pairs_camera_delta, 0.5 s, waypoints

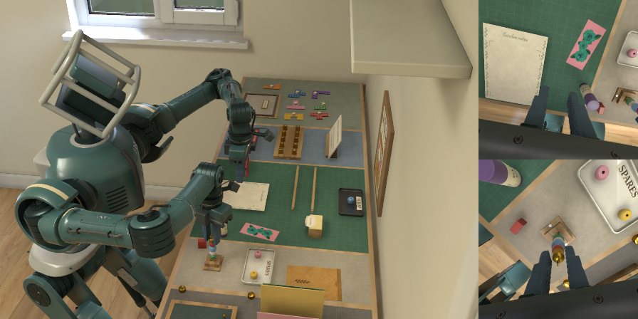R -75 215 1528, 1 84 54, 83 30 -48, 21. L 4 47 1659, 1 84 54, -18 53 -83, 27. Base. Camera 1104, -2 -84 -54

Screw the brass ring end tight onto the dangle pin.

R: position x=+0 y=+0 z=+0 rotation rx=+0.2 ry=+7.9 rz=+5.1 grip=-13 | base forward=+0 left=+0 turn_left=+0.0
